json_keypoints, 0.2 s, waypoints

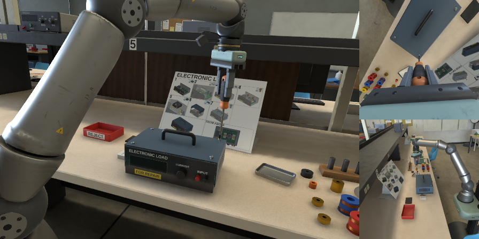R 523 -281 260, 0 -1 -100, 74 67 0, 31. Base. Camera -194 -362 388, 91 28 -30, 31 -95 6
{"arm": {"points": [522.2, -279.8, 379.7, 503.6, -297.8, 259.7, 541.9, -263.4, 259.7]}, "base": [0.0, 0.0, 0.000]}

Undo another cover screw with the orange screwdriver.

{"arm": {"points": [522.8, -280.7, 377.7, 508.5, -295.3, 257.6, 538.1, -265.8, 257.8]}, "base": [-0.1, 0.0, 0.000]}
